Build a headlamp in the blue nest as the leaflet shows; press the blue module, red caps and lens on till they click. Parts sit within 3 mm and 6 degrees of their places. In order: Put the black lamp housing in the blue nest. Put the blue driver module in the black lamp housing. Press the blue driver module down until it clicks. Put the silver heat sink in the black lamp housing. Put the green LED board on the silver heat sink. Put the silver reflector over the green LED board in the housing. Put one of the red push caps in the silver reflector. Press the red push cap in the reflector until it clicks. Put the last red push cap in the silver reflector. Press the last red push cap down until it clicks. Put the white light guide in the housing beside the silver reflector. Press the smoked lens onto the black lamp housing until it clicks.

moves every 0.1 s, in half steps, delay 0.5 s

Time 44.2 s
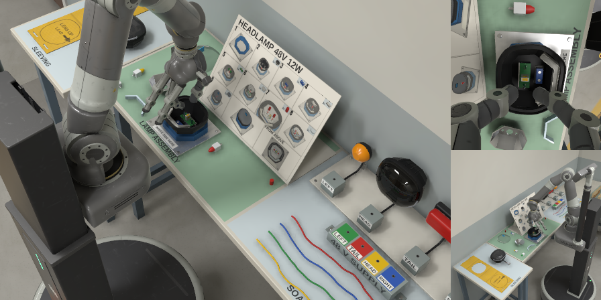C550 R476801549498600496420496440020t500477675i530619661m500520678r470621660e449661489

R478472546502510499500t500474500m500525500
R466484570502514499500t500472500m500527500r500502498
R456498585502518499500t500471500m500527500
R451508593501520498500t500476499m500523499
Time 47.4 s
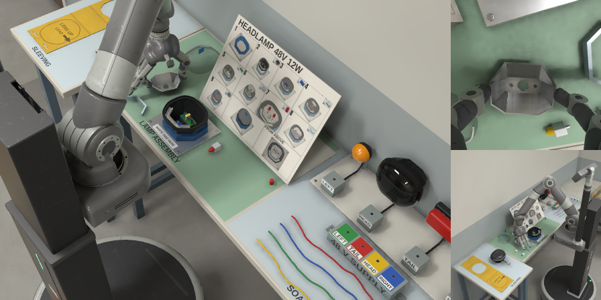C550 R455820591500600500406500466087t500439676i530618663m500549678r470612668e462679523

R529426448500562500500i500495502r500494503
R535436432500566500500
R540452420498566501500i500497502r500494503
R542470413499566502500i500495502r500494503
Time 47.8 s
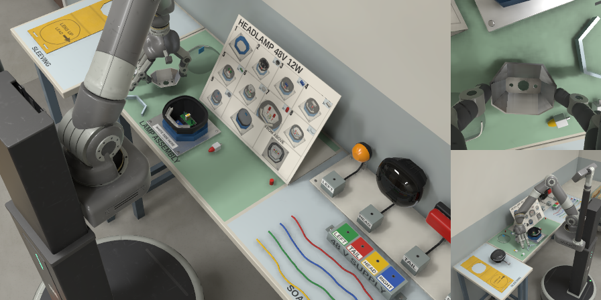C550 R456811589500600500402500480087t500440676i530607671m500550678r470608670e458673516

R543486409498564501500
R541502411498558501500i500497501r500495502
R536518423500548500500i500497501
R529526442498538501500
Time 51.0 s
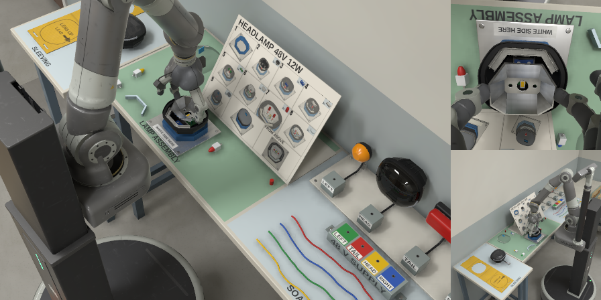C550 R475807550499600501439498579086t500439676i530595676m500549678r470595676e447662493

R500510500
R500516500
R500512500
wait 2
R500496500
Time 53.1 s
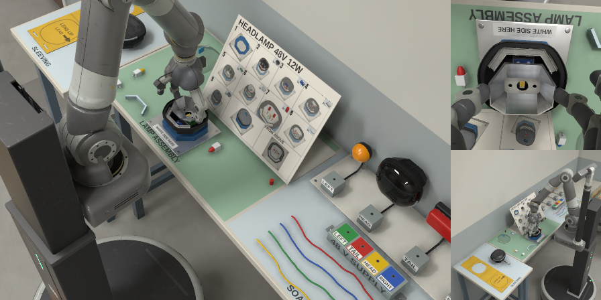C550 R476807550499600501439498580086t500439676i530595676m500549678r470595676e448662494

Rt500499500m500499500
Rm500501500
hold
R500504500
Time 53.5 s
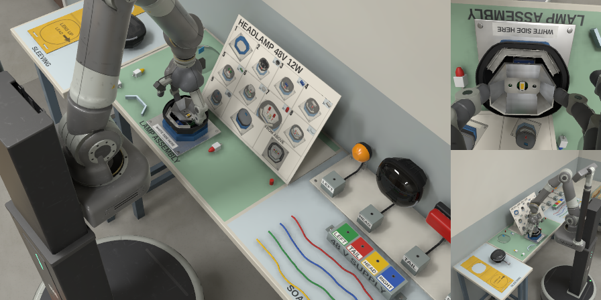C550 R475808550499600501439499580086t500439676i530595676m500549678r470595676e448662495

hold
R500498500
R500486500
R500472500m500498500
R500462500
R500470500t500492501i500529482m500496500r500529481
R500486500t500495501i500525485m500492499r500525485
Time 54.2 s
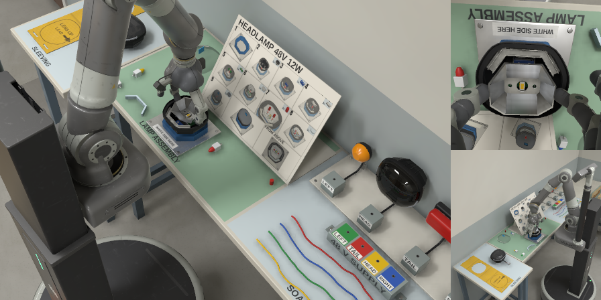C550 R475808550499600501439499579088t500438675i530595676m500550678r470595676e448662494

Rt500500502i500510494m500495500r500511494
Rt500504500i500507494m500513500r500510493
Ri500506495
Rt500504499i500509493
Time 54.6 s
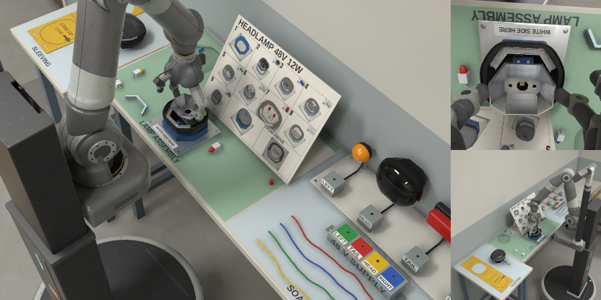C550 R475802550499600502439498579090t500437676i530596676m500550678r470596676e443660491

Ri500505496
R507494494t500508499i500505495m500490500
R518480484t500514499m500488500
R535472469500498500500t500512500m500488500
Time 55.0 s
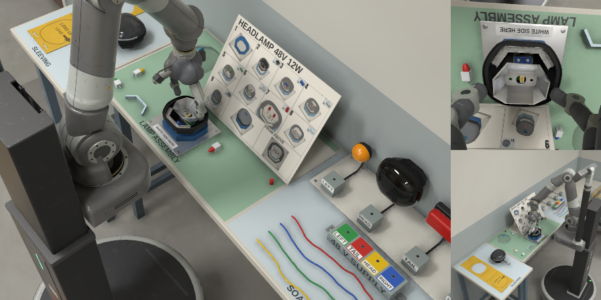C550 R475801550499600501439498579094t500434677i530615665m500552678r470620661e443660490

R555478451m500488500
R575490435500496500500t500507500m500488500
R587500425500496500500t500511500m500488500
R592506420500496500500t500511500m500488500
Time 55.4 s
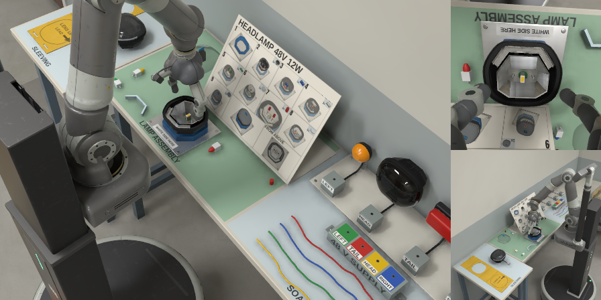C550 R476800549499600501439498579091t500440676i530621660m500555678r470623658e442660489

R593510417500496500500t500512500m500495500
R593516417500496500500t500512500m500495500
R592518420499496498500t500501500
R592522420499496498500t500503499i500503497m500491498r500499501
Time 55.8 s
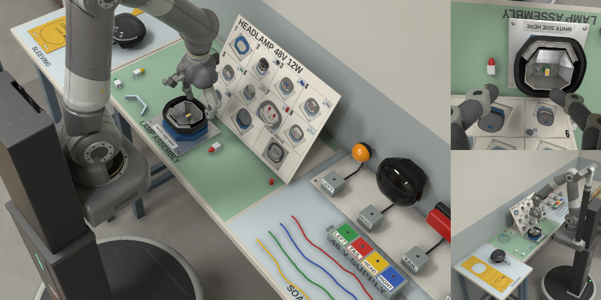C550 R490796538498600502437498578065t500451676i530619662m500540678r470623658e442659485

R592526420499496498500t500501500i500505495m500499500r500501499
R587530425t500505499i500505496m500497499r500500499
R575532435499498498500t500502500i500506494m500502501r500502498
R557534451499496498500m500498500r500502498
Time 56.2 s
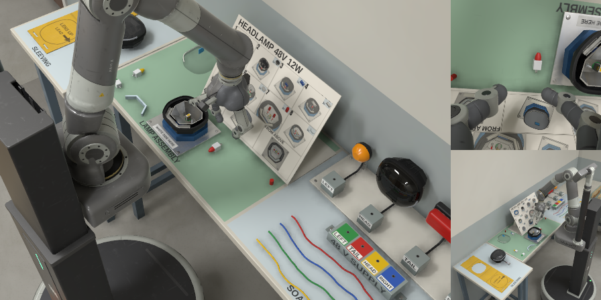C550 R510799519497600503435496576044t500465676i530619662m500531678r470623658e452661483

R535534469t500503499i500502498m500494499r500502498
R518528484t500501500i500504496m500499500r500503497
R507512494t500504499i500504497m500497499r500502498
Rt500501501i500503497m500504501r500505496
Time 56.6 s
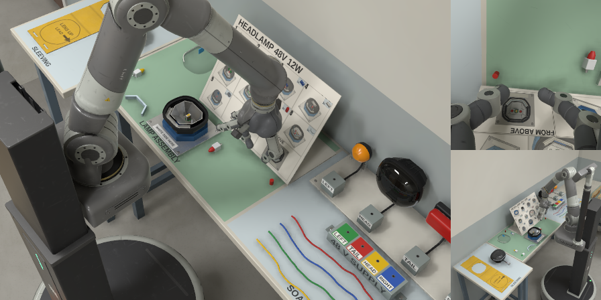C550 R530805502497600503433496574038t500466676i530620661m500527677r470621660e466666479

Ri500505496m500504501
hold
R500510500t500505500m500496500
R500532500i500501499
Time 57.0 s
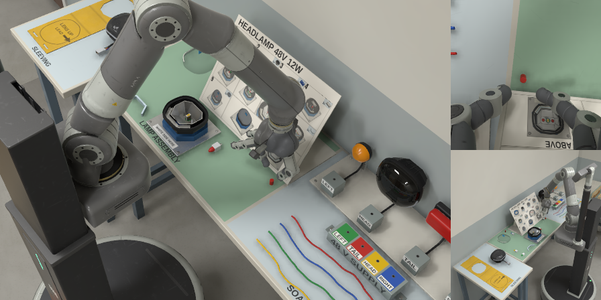C550 R537812496498600503432496573033t500468675i530619662m500525677r470620661e473670478

R500546500t500505500
R500546500t500505500m500496500
R498536501t500505500m500496500
R498522501500500500500t500505500m500496500
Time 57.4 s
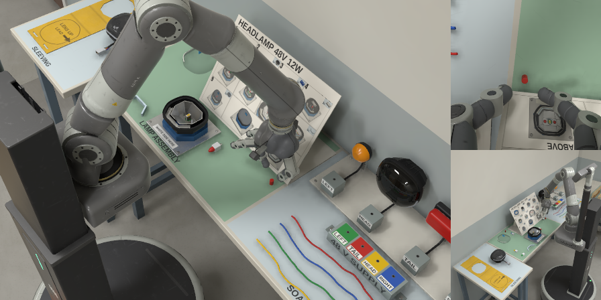C550 R537812496498600503432497573036t500469676i530624658m500528678r470624657e473670478

R500510500t500505500m500496500
Rt500505500m500496500
R500500500t500505500m500496500
Rt500505500m500496500
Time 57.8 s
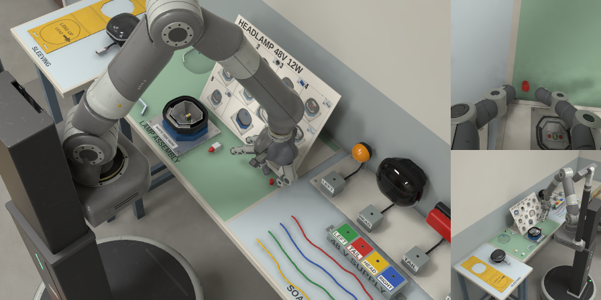C550 R537821496498600503432497573024t500475676i530624657m500522678r470625657e480674479

Rt500505500m500496500
Rt500501500m500499500
R495494504500496500500t500503499i500498502m500495498r500498501
R486480510500486500500t500505497i500493506m500490496r500494505
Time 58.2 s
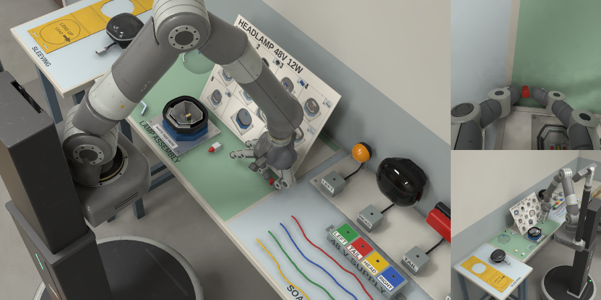C550 R537823496498600503432497573013t500481676i530625657m500517678r470625657e481675479

R472468518500474500500t500507497m500488495r500493506
R457460531501464502500i500492506m500489496r500492506
R448458544501458502500t500507498i500492506m500489496r500492506
R438458553501452502500t500507497i500492506r500492506
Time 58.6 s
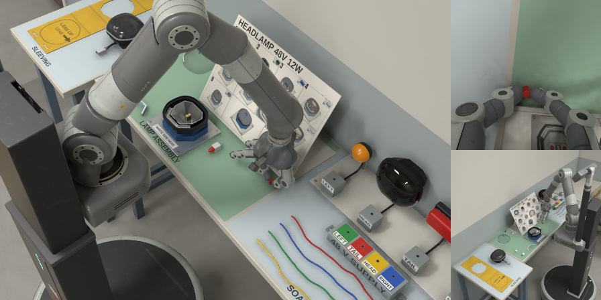C550 R537823496498600503432497573009t500483676i530624657m500516678r470624657e480674479

R431460559501450502500i500492505r500492505
R428464562501450502500i500492505r500492505
R427468564501450502500i500492505r500492505
R427472564499452502500i500492505r500492505
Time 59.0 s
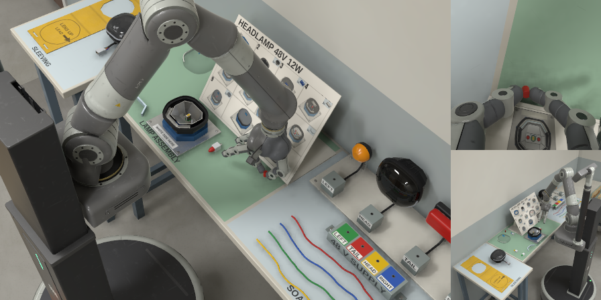C550 R529816501497600502417496556007t500484676i530616664m500514678r470616664e471669479

R427474564499452502500i500493504r500492504
R427478566501452504500
R425484567501450504500
R425488565501448502500i500498500r500496501
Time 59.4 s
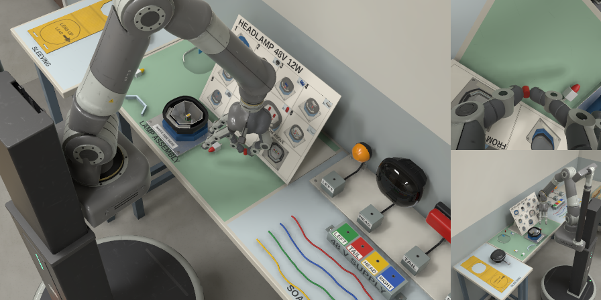C550 R514807515496600501402496520007t500484675i530607670m500515678r470606670e459663481

R430494561501450502500
R437504555501454502500i500498501r500498501
R450512543501462502500i500497501
R466516528501472502500
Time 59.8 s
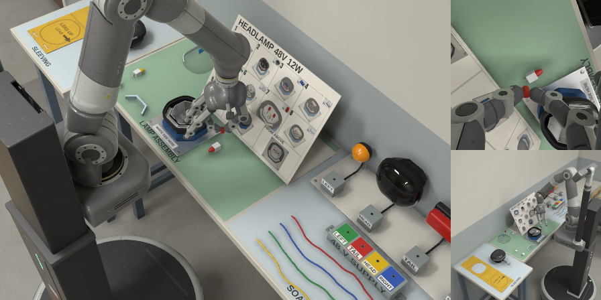C550 R498802529495600499402495483007t500484675i530599675m500515678r470598675e450661484

R482514516501484502500
R491508507501494502500
R499502502
hold
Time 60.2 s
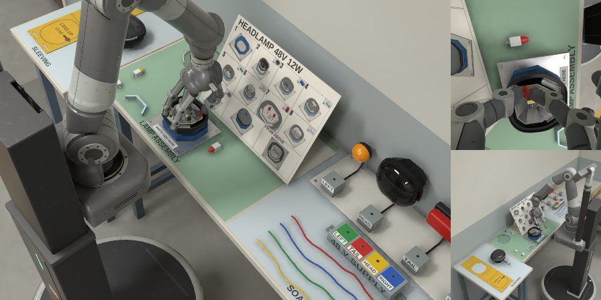C550 R483801542495600496415494448007t500484675i530597675m500515678r470595676e449661488

hold
R502512499503500503500
R502522499504500505500
R502506499
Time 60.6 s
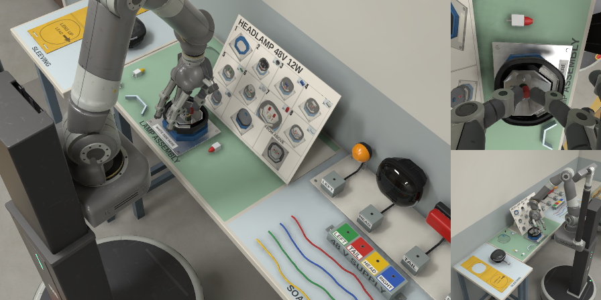C550 R479804545495600496421493439007t500484675i530594676m500515678r470595676e451662489

R502484501501500502500
R500482500
R500500500
R500534500
